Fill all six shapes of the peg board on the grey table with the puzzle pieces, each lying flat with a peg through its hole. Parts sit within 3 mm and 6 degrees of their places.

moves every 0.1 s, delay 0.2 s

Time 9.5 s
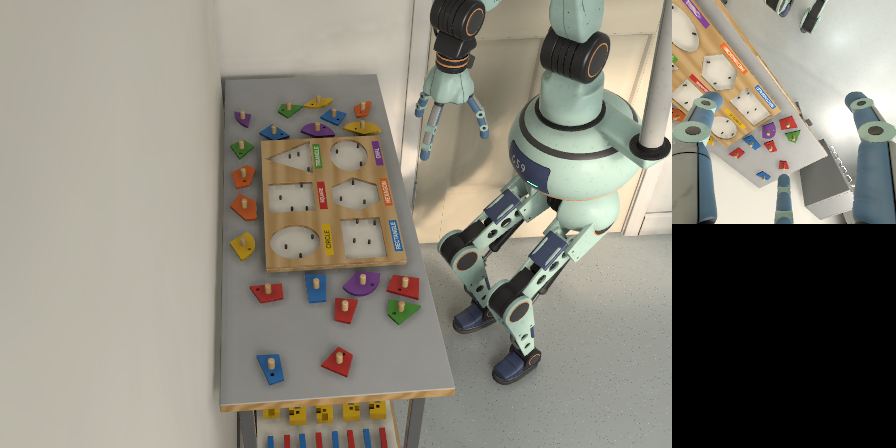C543 R557733564500600500550500413142t500418647i571541647m429541647e614646624

hold
B502498495
B507494483
B515488468
B521483453
B526478441
B529475434
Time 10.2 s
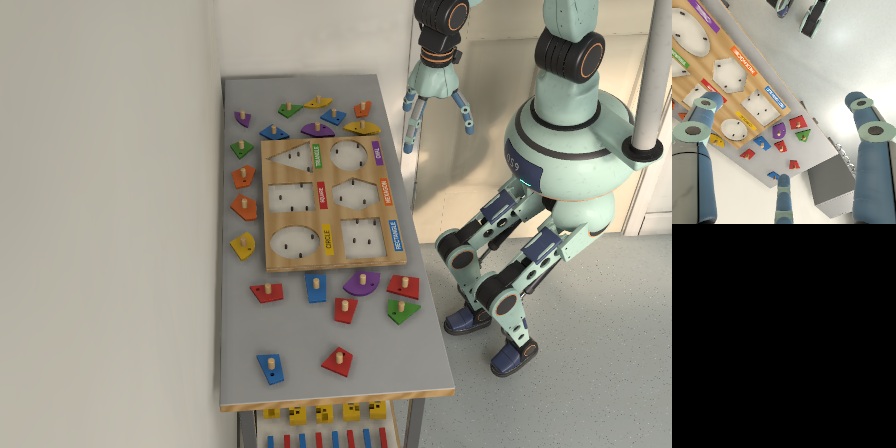C543 R543733572500600500542500409142t500418647i571541647m429541647e605646627

B529474432
B528475434
B526477439
B522482450
B516487463
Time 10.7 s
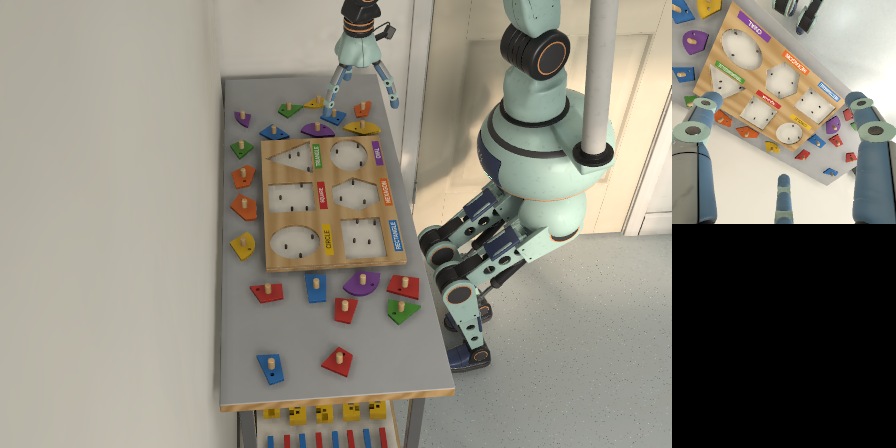C543 R506733604501600499516499401142t500418647i571541647m429541647e583646640

B509492479
hold
hold
hold
hold
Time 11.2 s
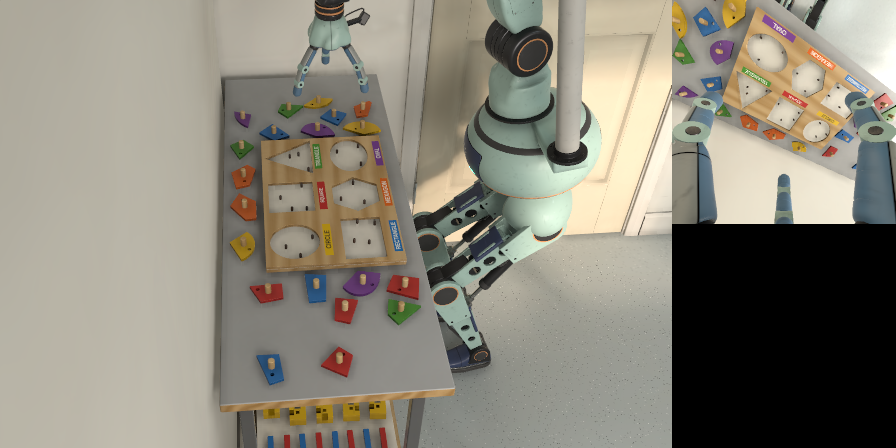C543 R501733612500600500511500401142t500418647i571541647m429541647e577646645

hold
hold
hold
R499502501t500509500i492495500m508495500
R497504504500501500500t500512500i490494500m510494500
R494507507500503500500t500511500i491495500m509495500
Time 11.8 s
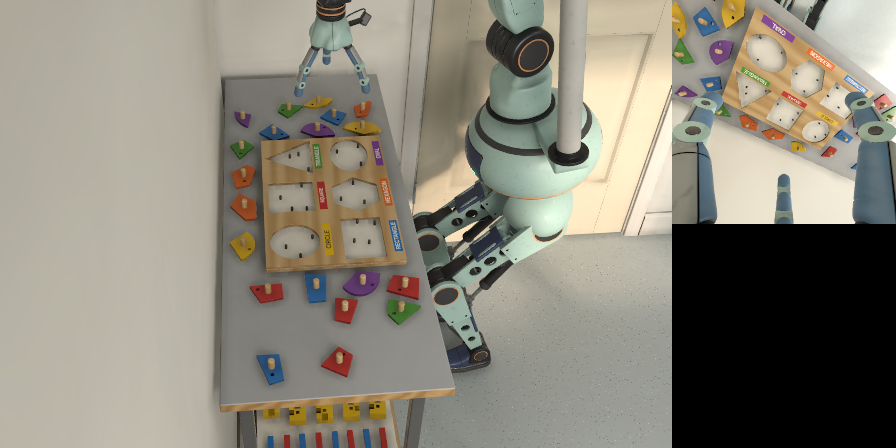C543 R501733612500600500511500401142t500419647i570541647m430541647e577646644

R492510510500504500500t500508499i491495499m509495499
R490514513500504500500t500506500i491495500m509495500
R488516515500505500500t500505500i491495500m509495500
R487517515500505500500t500506500i490494500m510494500
R487517515500505500500t500507500i490494500m510494500
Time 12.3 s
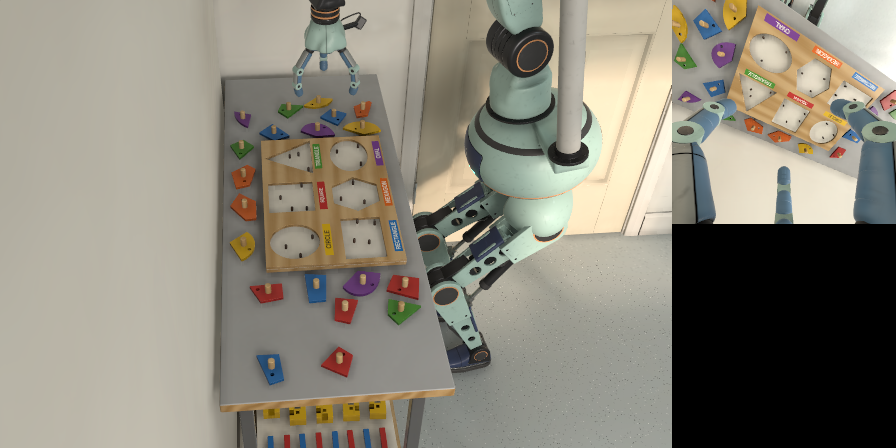C543 R497739617501600500505499400111t500435647i554531647m446531647e573648644

R488516515500505501500t500508500i490494500m510494500
R488516515501506501500t500508500i490494500m510494500
R488517515501506500500t500508500i490494500m510494500
R487517515500505500500t500508500i489494500m511494500
R487517515500505501500t500509500i489494500m511494500
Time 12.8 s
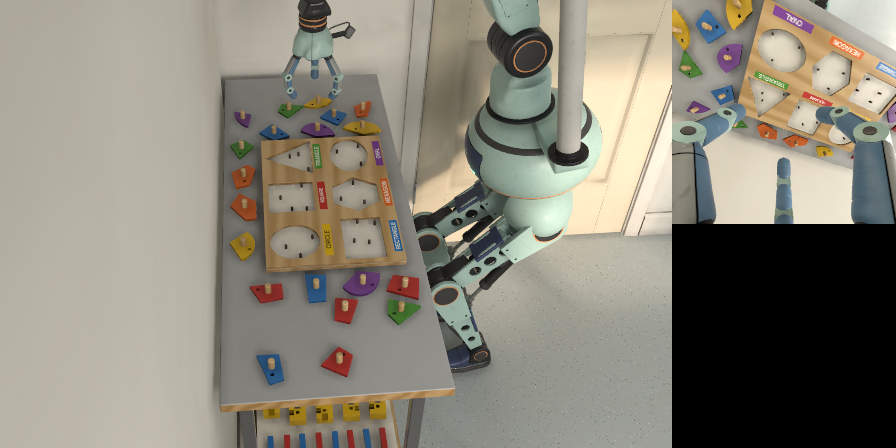C543 R490748625500600500494500400080t500446647i539522647m461522647e566651645

R488516516500505501500t500512500i489494500m511494500
R488517516500506500500t500512500i489494500m511494500
R487517516500506500500t500512500i495497500m505497500
R487517515500505500500t500512500i495497500m505497500
R487516515500505501500t500513500
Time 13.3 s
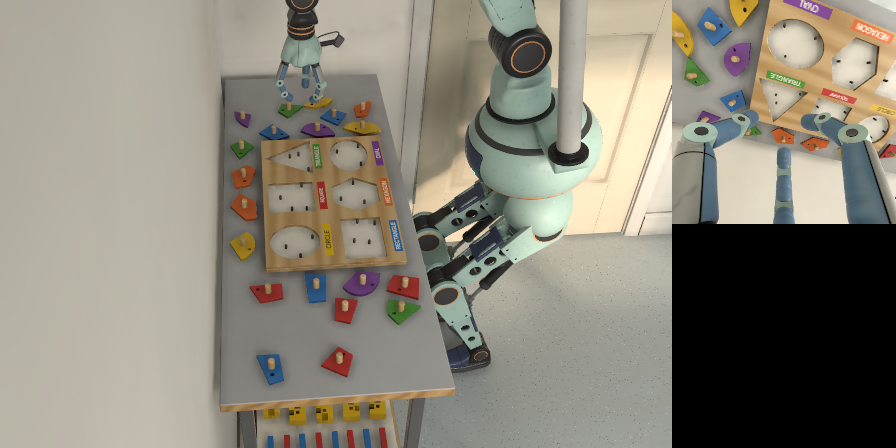C543 R483759635501600499483500401042t500465647i523513647m477513647e559655646

R488517515501505501500t500507498i488493496m512493496
R488517515501506500500t500504500i499499500m501499500
R487517515500506500500
R488517515500505500500t500501501
R488517516500505501500
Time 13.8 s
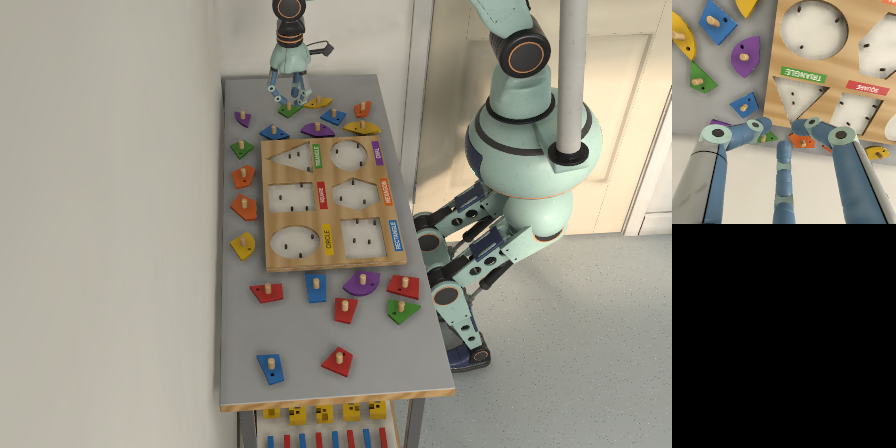C543 R477767643501600500474500403025t500476646i517509646m483509646e551661648

R487516516500505501500i501501500m499501500
R487517515500505500500
R488517515500506500500
R488516515500506501500
R488516515501505501500
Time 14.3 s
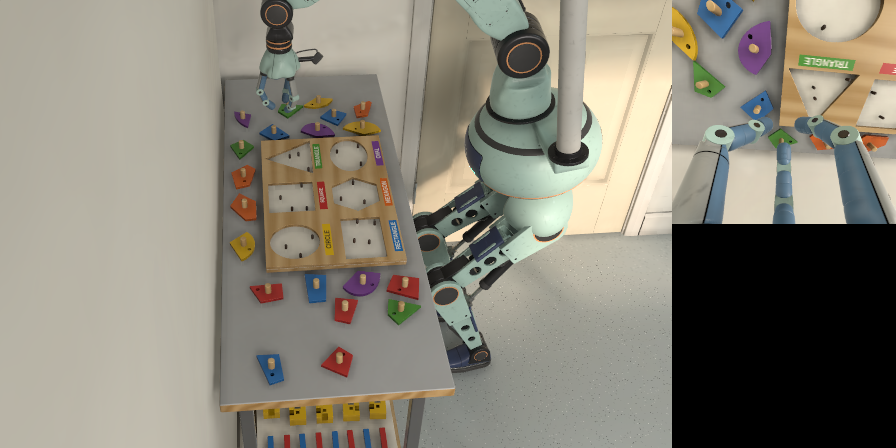C543 R469777652501600499463500407030t500477647i520511647m480511647e543668652

R488517515501505500500
R487517515500505500500
R489514513500505501500
R491512511500504501500
R494509508500503500500
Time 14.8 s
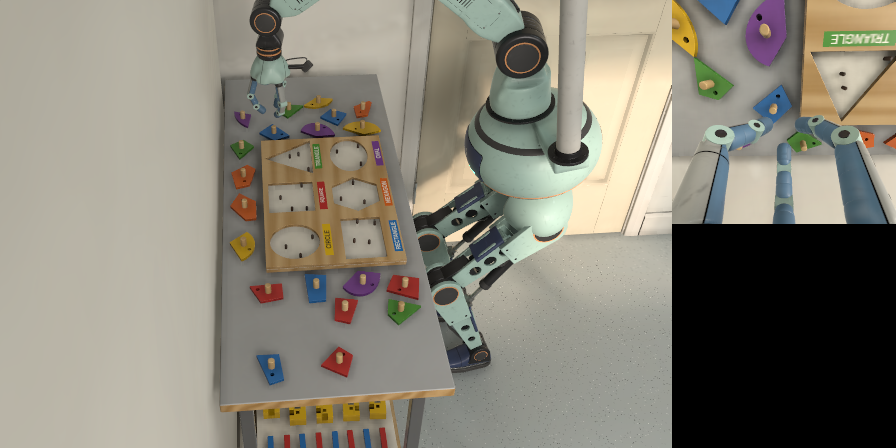C543 R464785660500600500455500411030t500477647i520512647m480512647e536676655

R496505505
R498502502
hold
hold
R504507500
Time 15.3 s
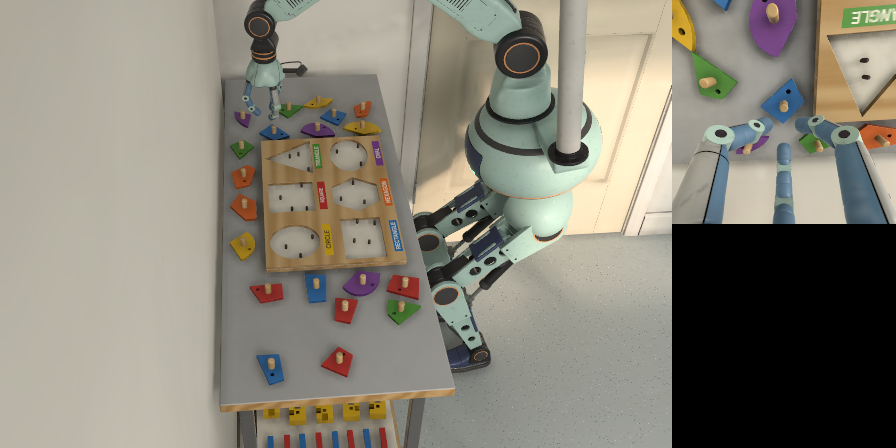C543 R461788663500600500452500412030t500477647i520512647m480512647e534678656

R508515500
R509518500
R507517500t500502500i498499500m502499500
R504518500t500504499i495497498m505497498
R501517500t500504500i497498500m503498500
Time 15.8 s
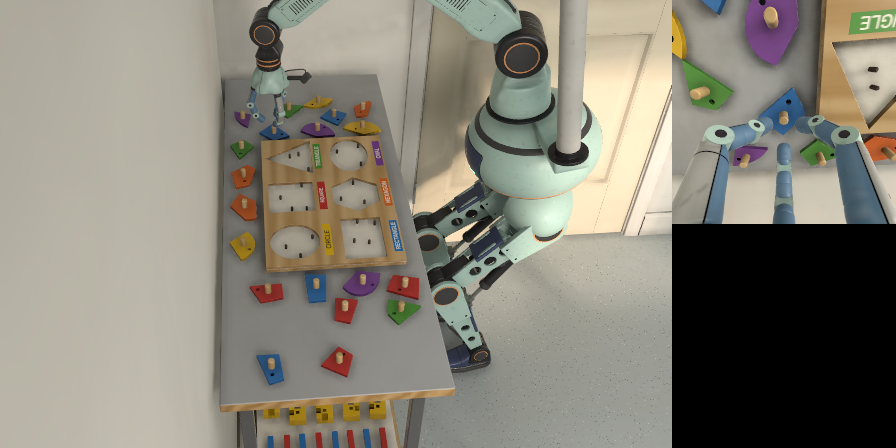C543 R464795663500600500452500412029t500477647i520511647m480511647e533679656

R500512500t500503499i496498499m504498499
R500507500t500504501i497499501m503499501
Rt500504500i496498500m504498500
Rt500505500i497498500m503498500
Rt500506500i496497500m504497500
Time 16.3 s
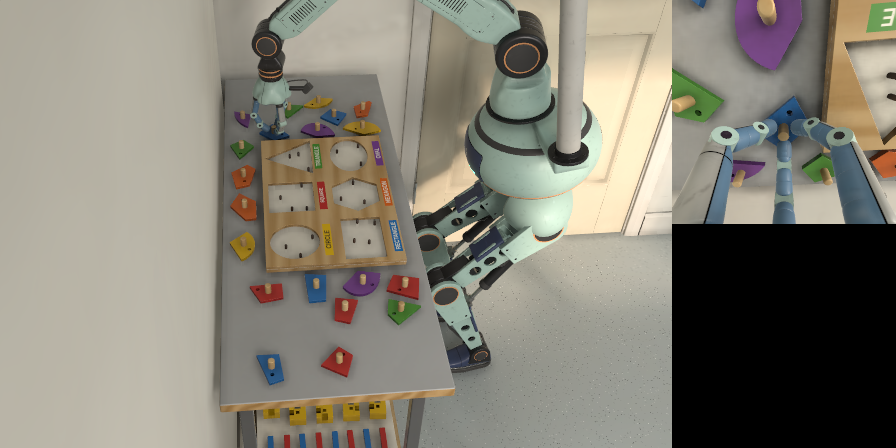C543 R465801663500600500452500412017t500484647i514509647m486509647e531682657

Rt500505500i496497500m504497500
Rt500501500i496498500m504498500
R500501500t500503498i497498498m503498498
Rt500506496i493496495m507496495
R500500500
R500496500
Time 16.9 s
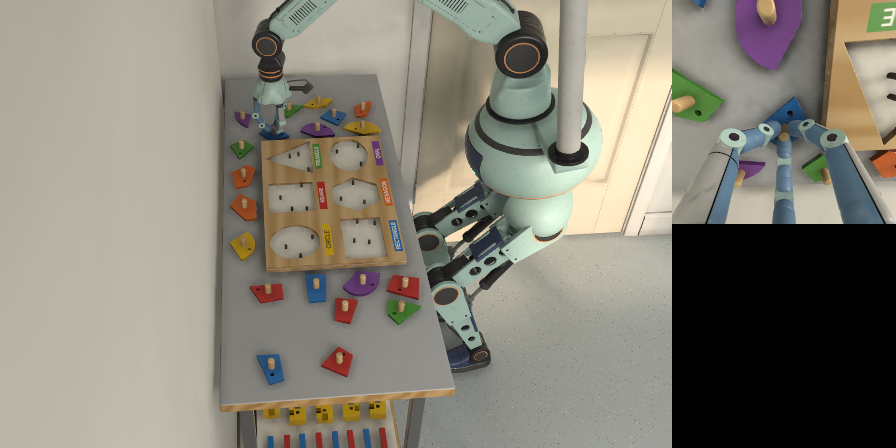C543 R465801662500600500452500412009t500488646i511506646m489506647e531682657

R500490500t500505498i494497497m506496497
R501484500
R501479500
R503478495500497500500
R507480488500492500500
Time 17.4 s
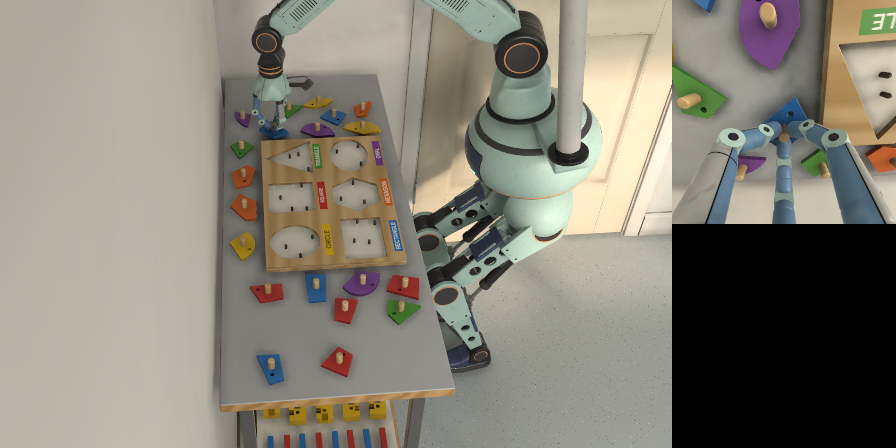C543 R465795662500600500452500412009t500488646i511506646m489506646e533679656

R514486476501485500500
R520491465500478500500
R526495454500472499500
R531498447500467499500
R533500444500465500500
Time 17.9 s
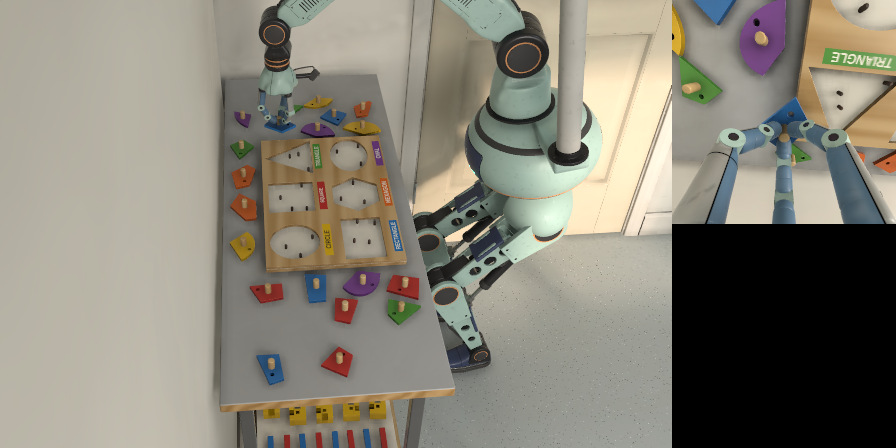C543 R472788650500600500477500403009t500488646i511507646m489506646e541670649

R533501445500465500500
R532500446500466499500
R532500446499466499500
R533500444499465499500
R533500444500465499500
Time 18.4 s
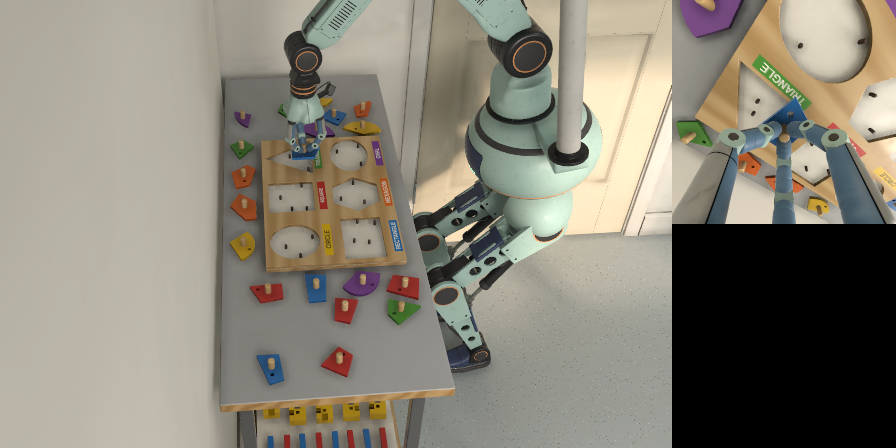C543 R489788620500600501542501409009t500488646i511507646m489506646e549664637

R532500445499466499500i495496498
R532501446499466499500
R533500445499465500500
R532500445499466500500
R532500445499466499500
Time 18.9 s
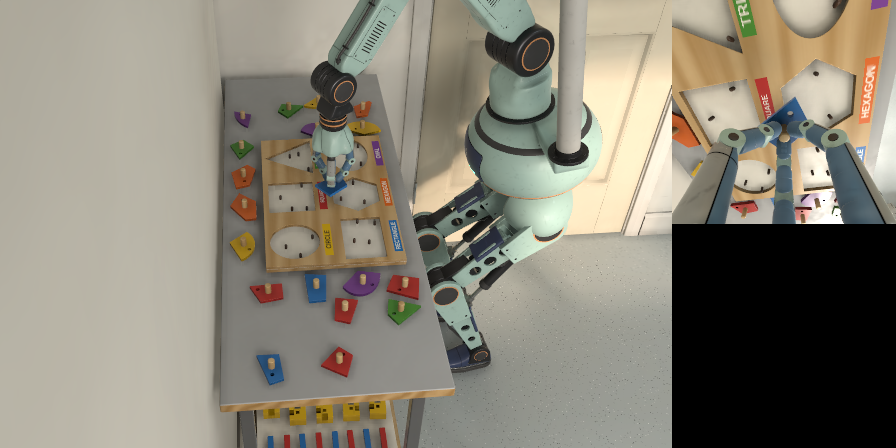C543 R506788589500600501589500455009t500488646i511506646m489506646e555663624

R532501446500466499500
R528502452499470500500
R523504461499476500500
R516508473499483499500
R510513483499489499500
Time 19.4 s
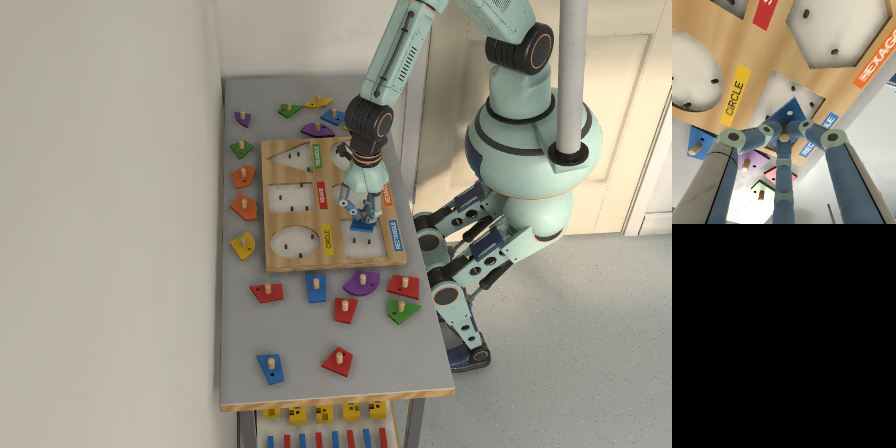C543 R522789560500600500599500514009t500488646i511506647m489506646e560666610

R504512492
R501509498500499500500
hold
R500502501i494496497
hold
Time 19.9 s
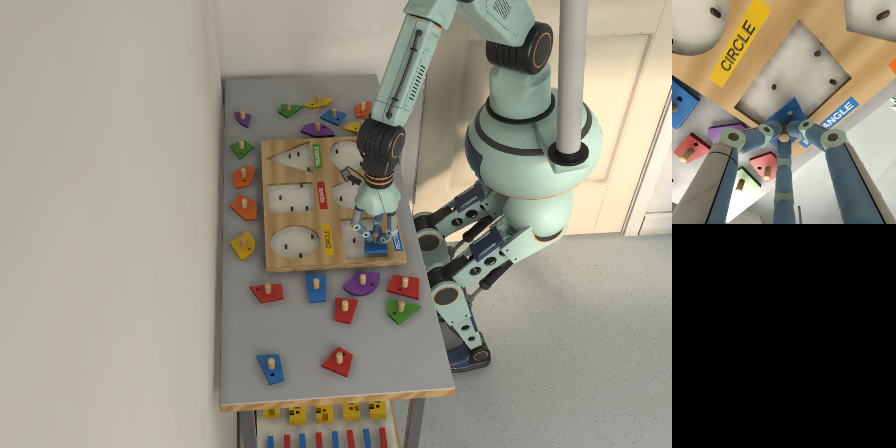C543 R526794554500600500596500528009t500488646i511506647m489506646e559670606

hold
R499501500
R499503500
R499504500
R500504500
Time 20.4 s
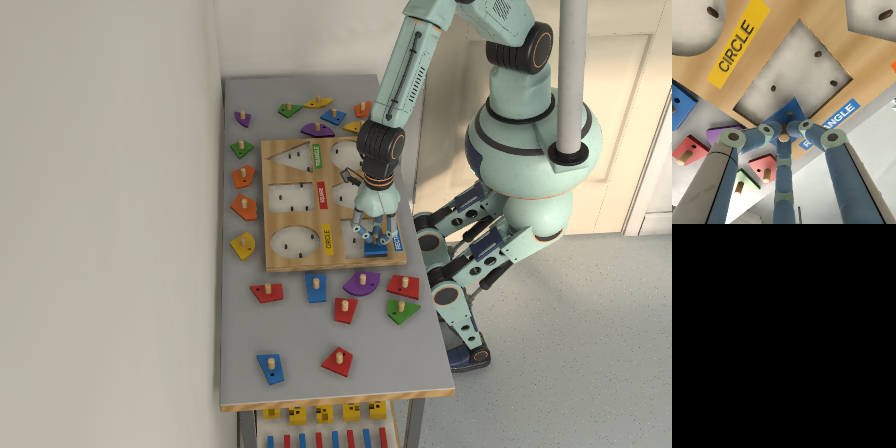C543 R526795554500600500596500528009t500488646i511506646m489506646e559670605

R500504500
R500504500
R500504500
R500504500
R500504500
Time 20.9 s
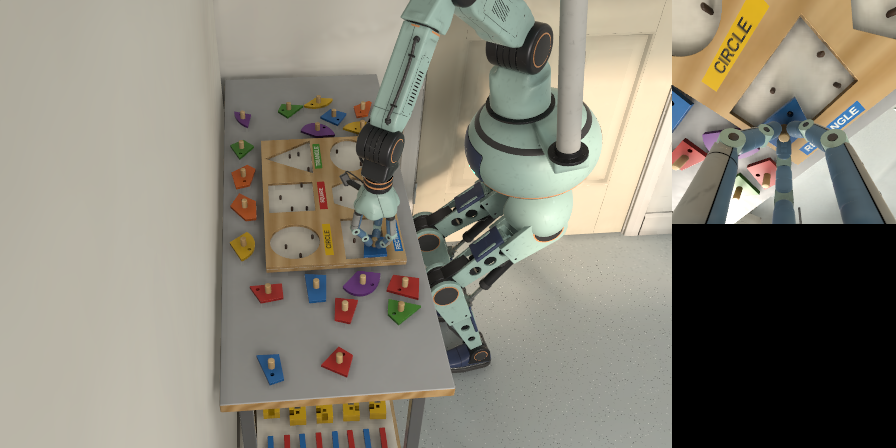C543 R526797554500600500596500528009t500488646i511506646m489506646e558672605

R500504499500499500500
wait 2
Rt500504498i495497497m505497497
Rt500501499i498499499m502499499
Rt500499500i501501500m499501500
Rt500497500i503502500m497502500
Rt500496500i504502500m496502500
hold
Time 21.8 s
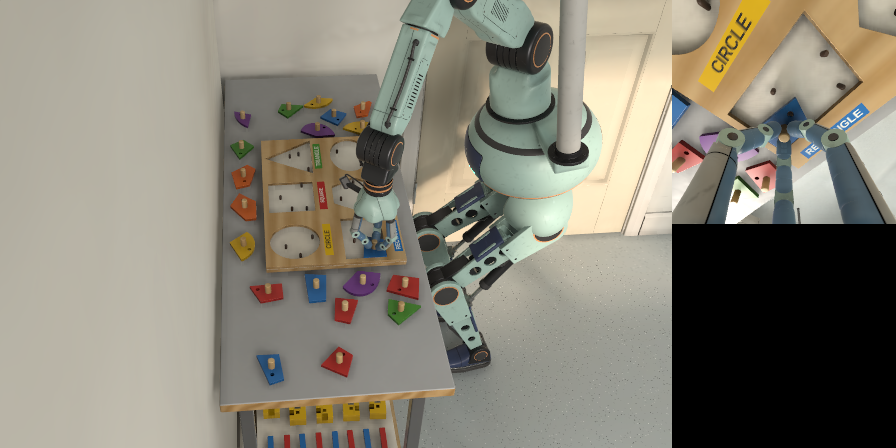C543 R526798554500600500596500529011t500487646i512507647m488507646e558672604

Rt500497500
hold
R500499500
R500495500
R501490500t500495500i504503500m496503500
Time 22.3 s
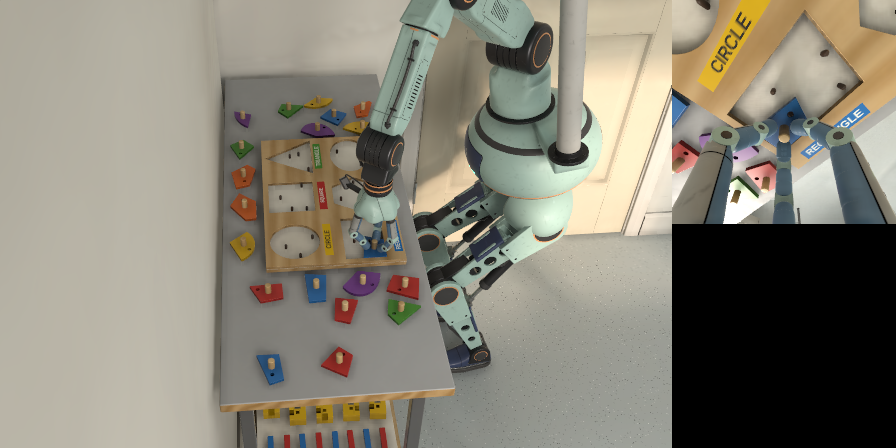C543 R526798554500600500596500529019t500482646i515509647m485509646e558672604

R501484500
R500481501500501500500i504502500
R498483506500505500500
R497487512500510500500
R495494524500518500500
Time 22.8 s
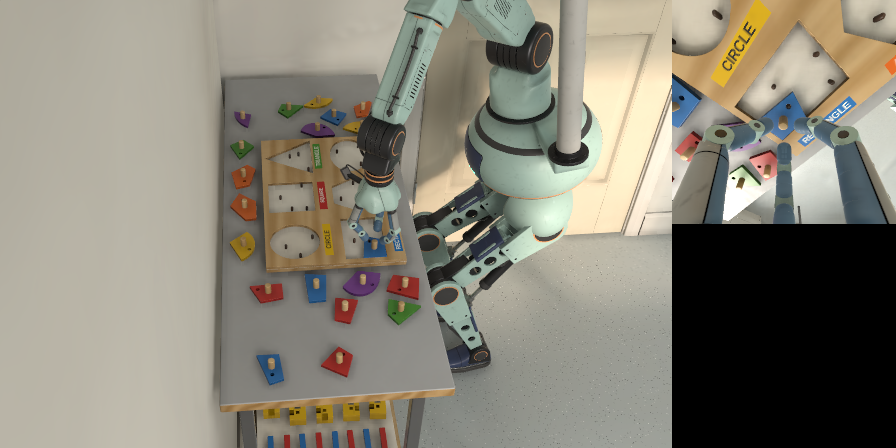C543 R525790555500600500597500524029t500477646i520511647m481511646e560668608

R493498535500528500500
R491500545500537500500
R490500552500542500500
R490500554501543500500
R489500555501544500500
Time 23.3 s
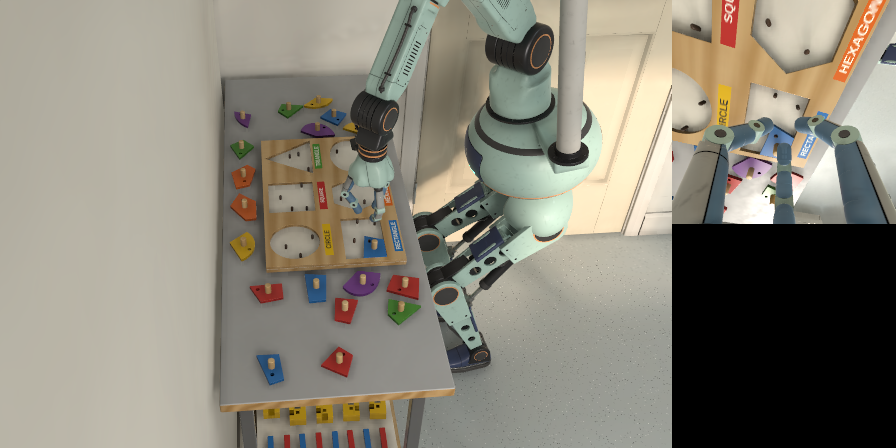C543 R522789575500600499595500469029t500477646i520511647m481512646e560661619

R488500555500545500500
R489500555500544500500
R489500556501544499500
R489500556501545500500
R489500555501545500500
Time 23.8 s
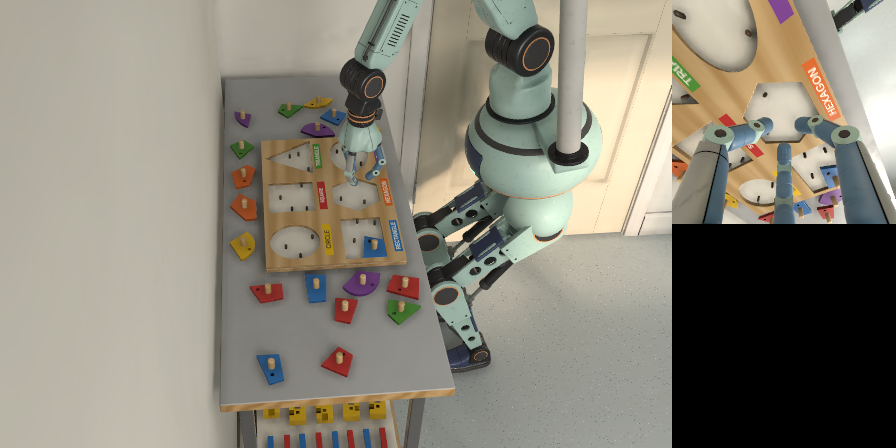C543 R517789605500600499540499409029t500477646i520511647m481512646e560656634

R489500554501544500500
R489500554501543500500
R489500556501544500500
R489500556501545500500
R488500556501545500500
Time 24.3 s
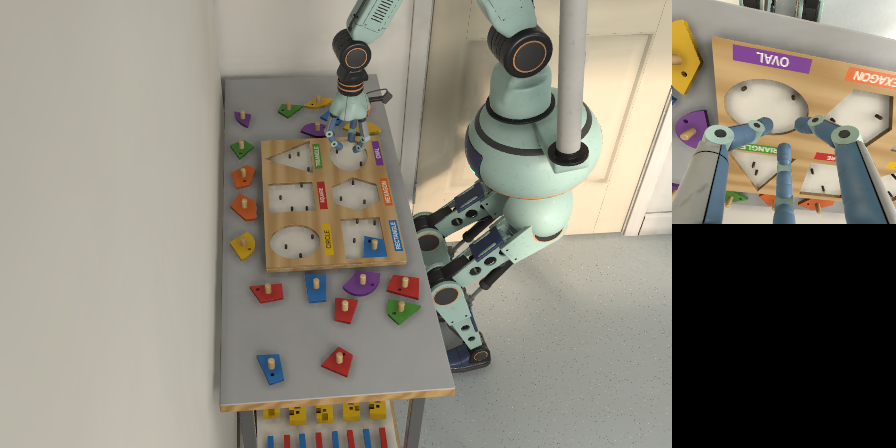C543 R511789636500600499458499409029t500477646i520511647m481512646e560654645

R489500554501544500500
R489500555501544500500
R488500555501544500500
R489500554501543500500
R490500548501538500500
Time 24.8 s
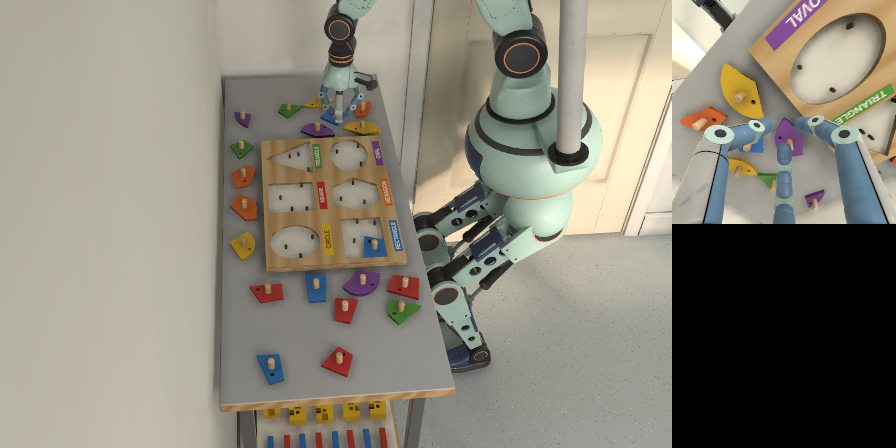C543 R506789666500600499404500472029t500477646i520511647m481512646e557656656

R492500539501531500500
R495500528501523500500
R497500517501514500500
R498500508501506500500
hold
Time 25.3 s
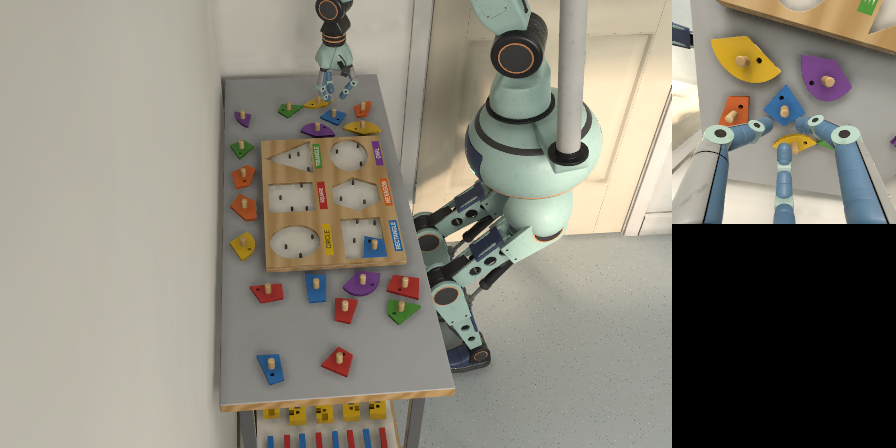C543 R503789685500600500403501524029t500477646i520511647m481512646e554659664

hold
hold
hold
R501507496
R502514492
R502517491
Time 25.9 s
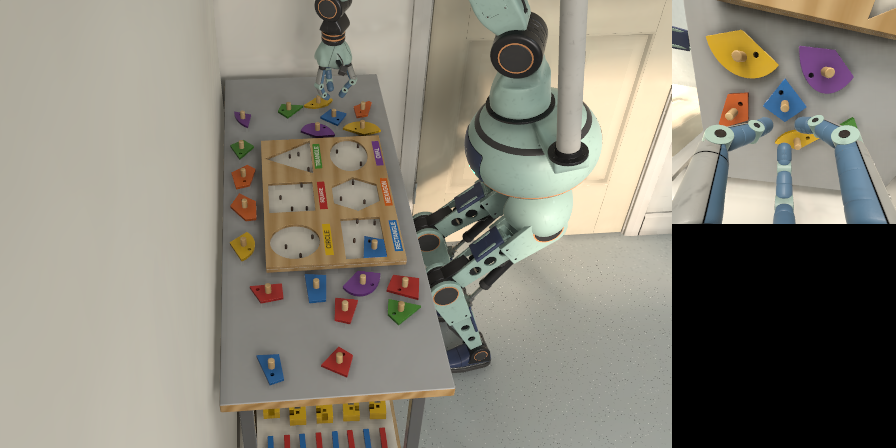C543 R503790685500600500403500525029t500477646i520511647m481512646e553659664

R502518493t500504500i496498500m503498500
R501517496t500503499i496498498m504497498
R500516498499500501500t500503500i497499500m503498500
R500512500t500502499i497498499m503498499
R500508500t500503501i498499501m502499501
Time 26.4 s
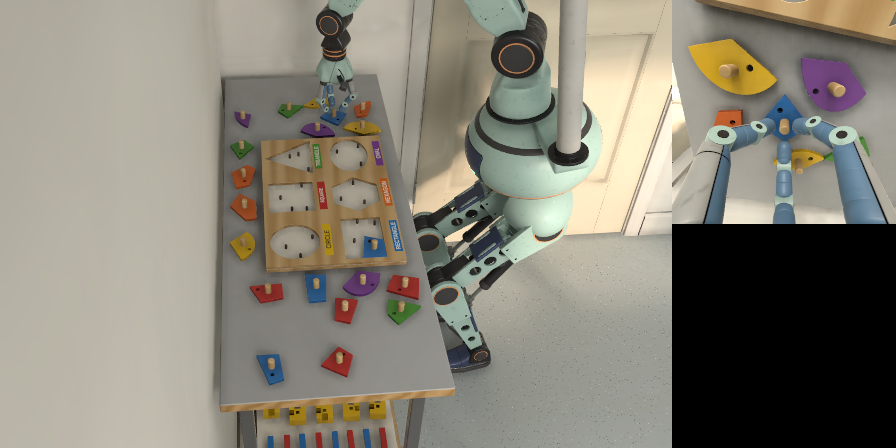C543 R503800682500600500403500525022t500481646i517510646m484509646e548664665

Rt500503501i497498501m503498501
R500501500t500503501i497498501
Rt500505500i496498500m504498500
Rt500505500i495497500m504497500
Rt500505500i495497500m505497500
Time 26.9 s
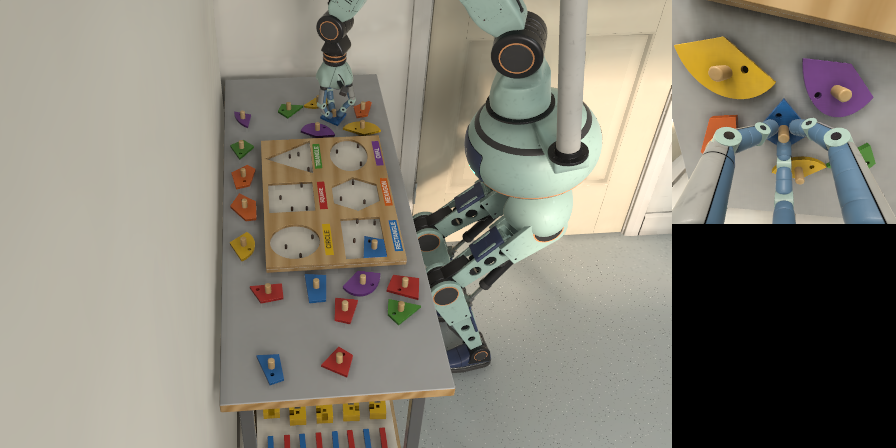C543 R503801682500600500403500525013t500485647i513507647m487507647e547665665

Rt500501499i498499499m501499499
Rt500504497i495497496m505497496
R500499500t500506496i492496495m508496495
R500495500t500506497i493496496m507496496
R500491500
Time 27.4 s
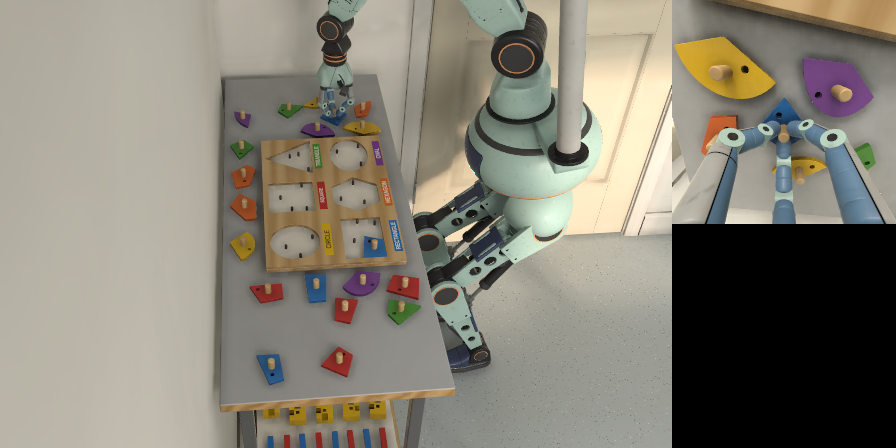C543 R503801682500600500403500525009t500488646i511506646m489506646e547665665

R500485500
R500480499t500505498
R501478494500497500500
R502480486501492500500
R504486472501485499500
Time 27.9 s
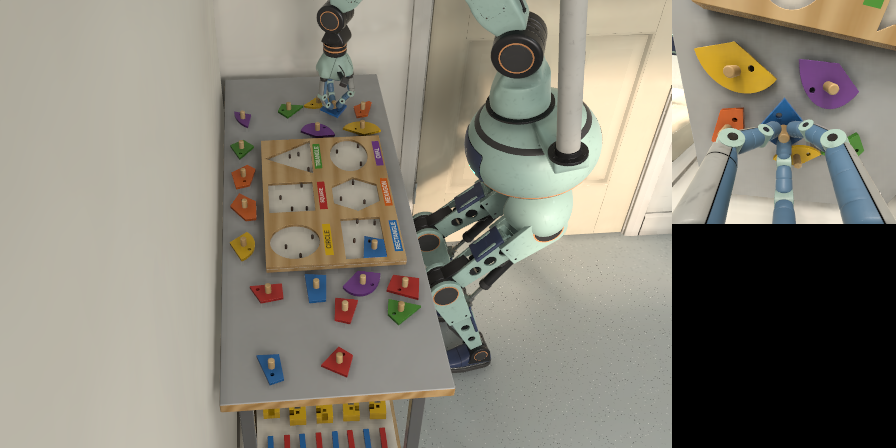C543 R503792681499600500403500524009t500488646i510506646m489506646e553660663

R505491459500478499500
R506496448499472500500
R507499439499467500500
R508500435500465500500
R508500436500466500500
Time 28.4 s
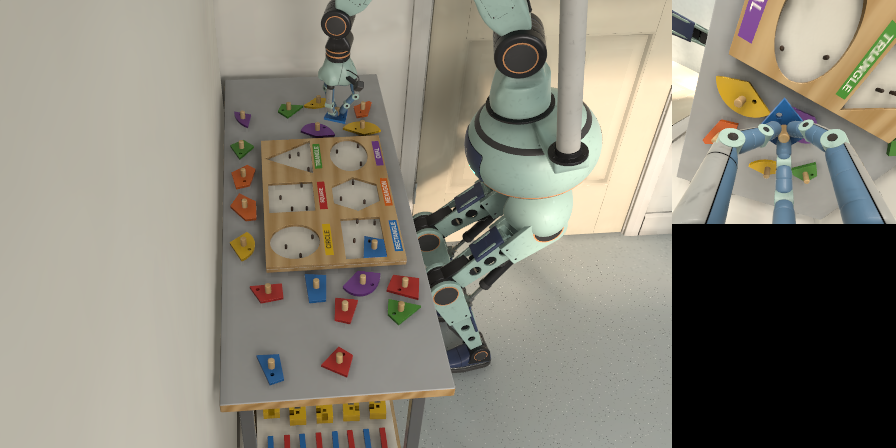C543 R506788657500600500402500479009t500488646i510506646m489506646e558655653

R508500436499465499500
R508500435499465499500
R508501436499466500500
R508501435499465500500
R508500435499465499500
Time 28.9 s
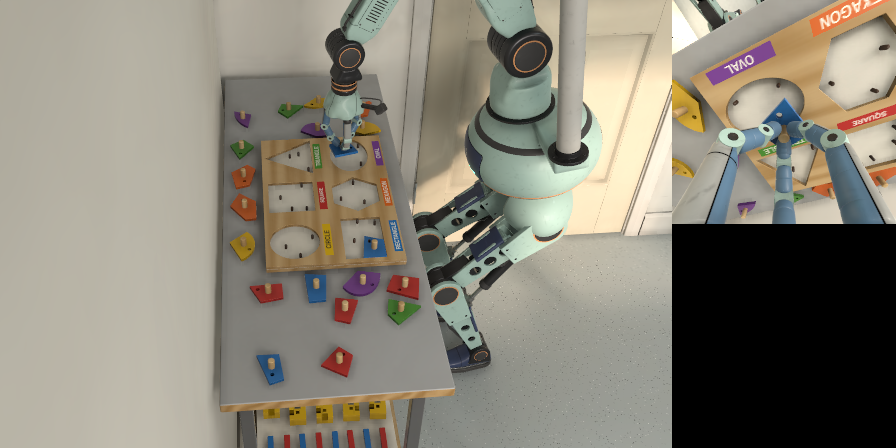C543 R509788622500600501435500424009t500488646i510506646m489506646e559656640

R508500436499465499500
R508501434499464500500
R508501437499466500500
R507501444499470499500
R506504453499475499500
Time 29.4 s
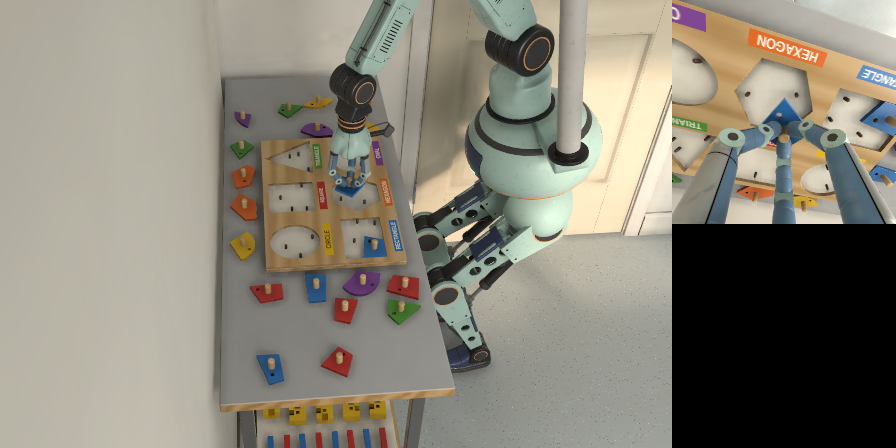C543 R513788587500600501497501400009t500488646i510506646m489506646e558661624

R504509468499483500500
R502513481499490500500
R500512491499495500500
R500509498
hold
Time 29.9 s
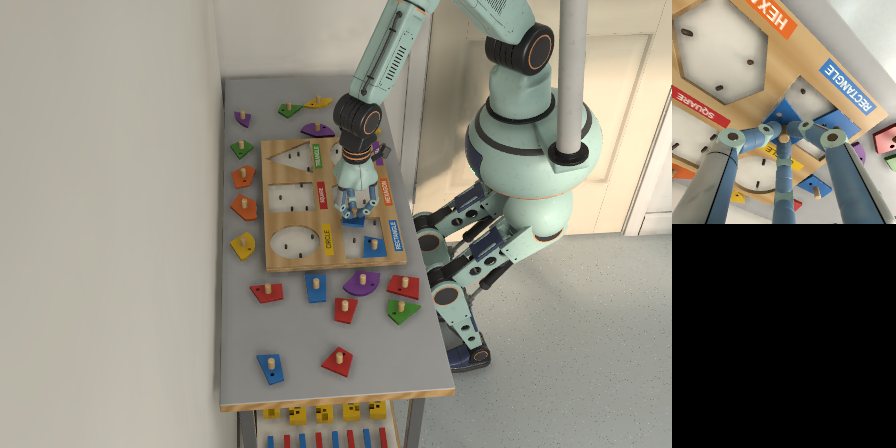C543 R515793571501600501526500403009t500488646i510506646m489506646e555667615

hold
R500500500
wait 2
R499501500500498500500
R499503500500497500500
R500505500
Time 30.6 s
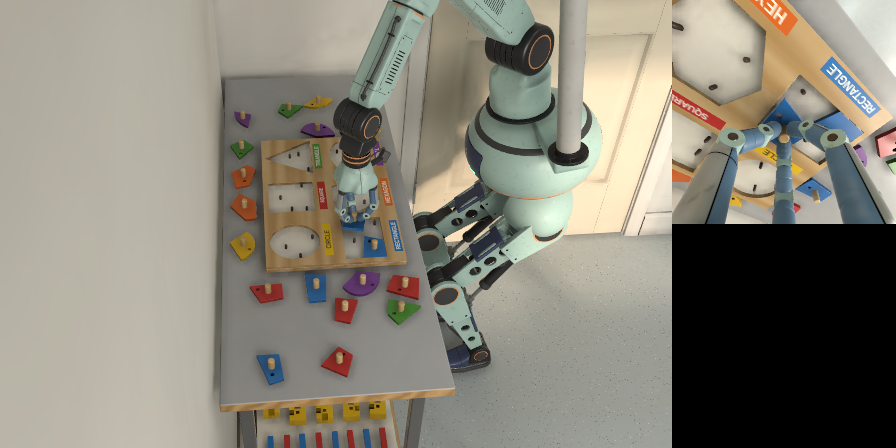C543 R515794571500600500526500403009t500488646i510506646m489506646e555668615

R500506500
R500506500
R500505500
R500504500
R500504500
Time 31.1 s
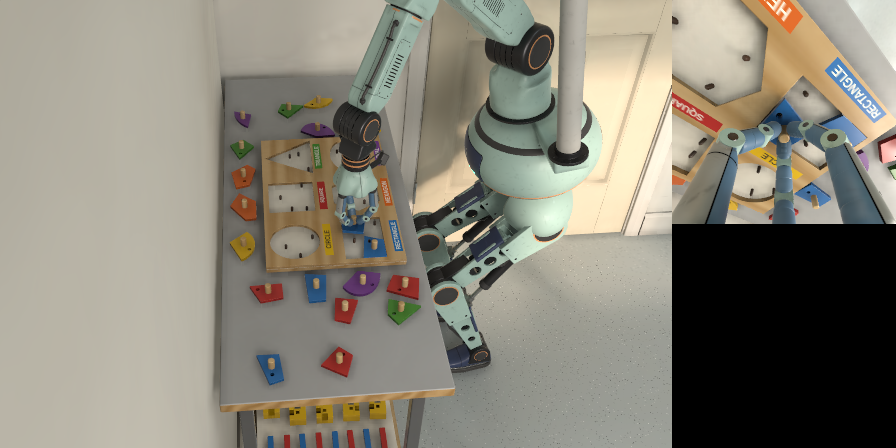C543 R515797571500600500528500404009t500488646i510506646m489506646e554669614

R500504501
R499503501
hold
R500501500
Ri494495496
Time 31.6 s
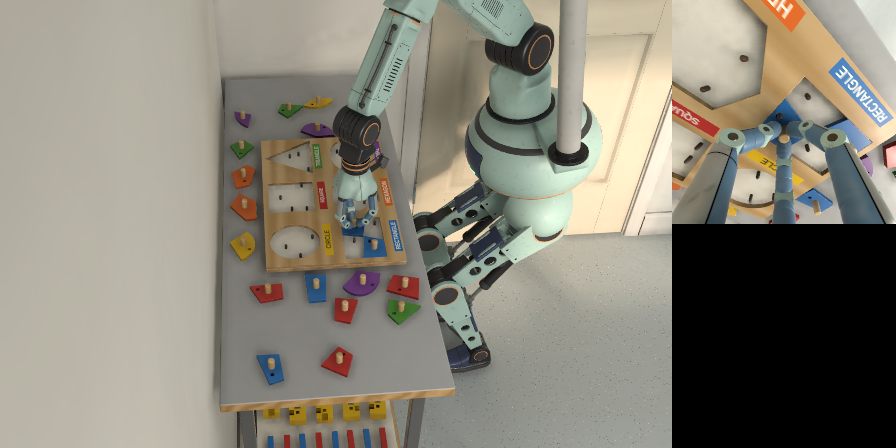C543 R515799571500600500528500404010t500487646i511506646m488507646e553670613

hold
Rt500504499i495496498m505497498
Rt500501499i498499499m502499499
Rt500499500i501501500m499501500
Rt500497500i503502500m497502500
Rt500496500i503502500m496502500
hold
Rt500498500i502501500
Rt500499500
R500499500t500499500
R500495500
R500489500t500495500i505503500m496503500
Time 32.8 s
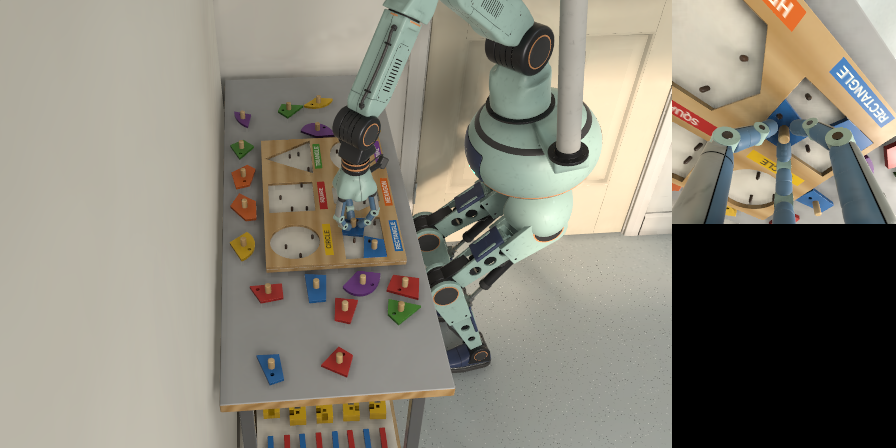C543 R515799571500600500528500404019t500483646i515509646m485509646e553670613

R500483500t500495500
R499479501
R495482504500503501500
R489487508500508501500
R477493516500516501500
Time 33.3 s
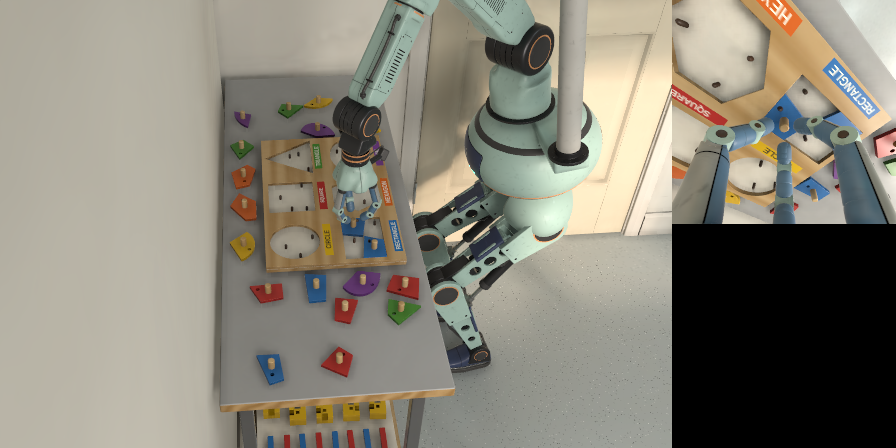C543 R514791571500600500528500404029t500478646i519511646m481511646e556666616

R466497524500524501500
R457500531500530501500
R451501535499534502500
R449500537499537503500
R449500537499537503500
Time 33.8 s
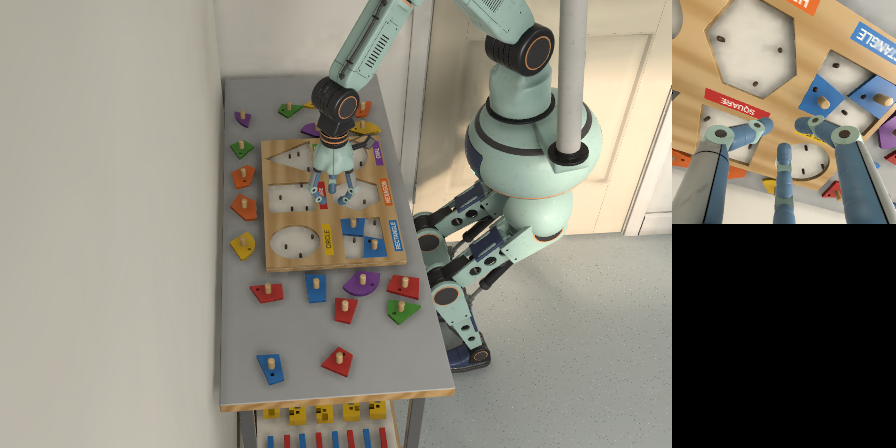C543 R497788584498600500486500401029t500477646i520511646m481512646e549668623

R448500537498537503500
R447500538498537503500
R447500538497537503500
R450500536497536503500
R455500533498532502500
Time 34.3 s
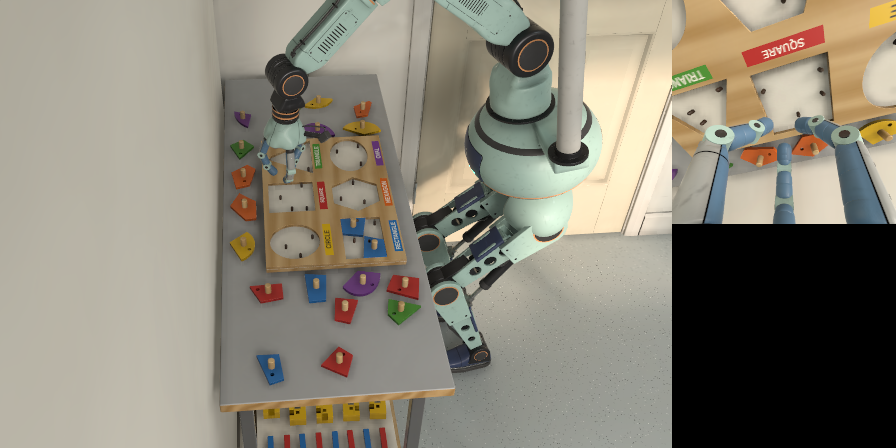C543 R466788607493600499421494439029t500477646i520511646m481512646e538676632

R463500527498527502500
R473500519498519502500
R484500511499511502500
R493500505500505501500
hold
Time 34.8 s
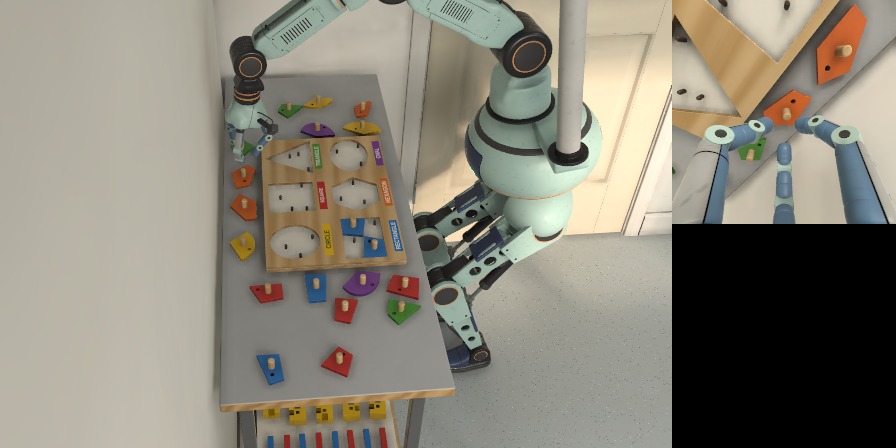C543 R449788620491600499403491478029t500477646i520511646m481512646e530686637

hold
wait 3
R500500499
hold
hold
hold
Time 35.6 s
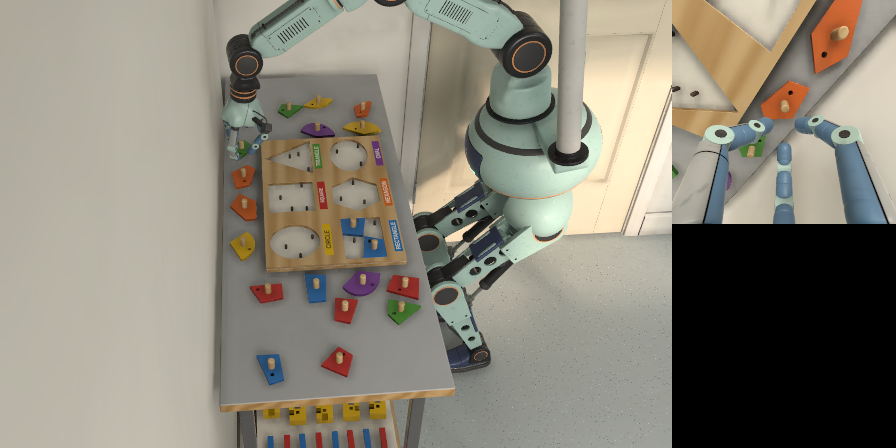C543 R448788621490600499402490480029t500477646i520511646m481512646e530686637

R501508497
R503515495
R503518494499501501500
R503518495t500504500i497498500m503498500
R501518497500500500500t500503499i496498499m504497499
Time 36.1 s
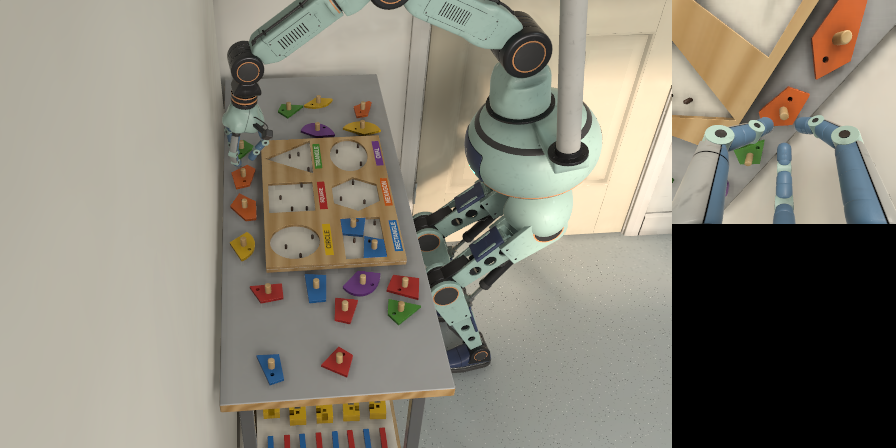C543 R449794618490599499402490481029t500478646i520511646m481512646e529688636

R499516499t500503500i497498500m503498500
R498513500t500502499i497498499m503498499
R499508501t500503501i497498501m503498501
Rt500504501i497498501m503498501
Ri497498501m503498501
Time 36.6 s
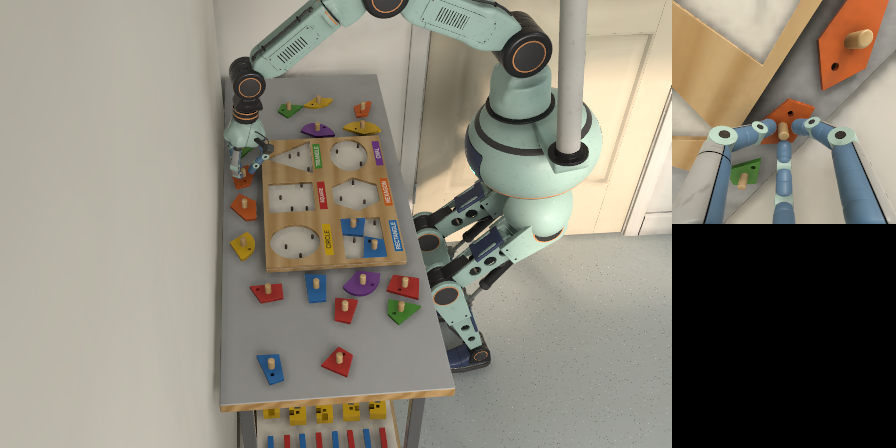C543 R449801618490599499402490481019t500482646i515509646m485509646e527692636

Rt500505500i495497500m505497500
Rt500506500i495497500m505497500
Rt500506500i494497500m505497500
Rt500503498i495498497m504498497
Rt500505496i491495494m508495494
